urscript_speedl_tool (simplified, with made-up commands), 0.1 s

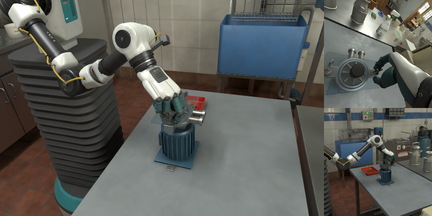R -4 362 537, 0 100 0, 70 0 -71, 22, tips 12 29 124, 25 62 125, 9 70 126, -10 43 57, -22 41 51. Base. Camera 552, -3 53 85, 100 6 0

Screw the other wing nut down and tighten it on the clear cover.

speedl(in_tool([0.000, 0.000, 0.000, 0.00, 0.00, 0.00]), a=5)
rq_move(144)
set_thumb([0.005, 0.009, 0.001])
set_index([0.000, 0.000, 0.000])
set_middle([-0.013, 0.007, 0.000])
set_ring([0.000, -0.001, 0.019])
set_little([0.004, 0.000, 0.011])
set_base([0.000, 0.000, 0.00])
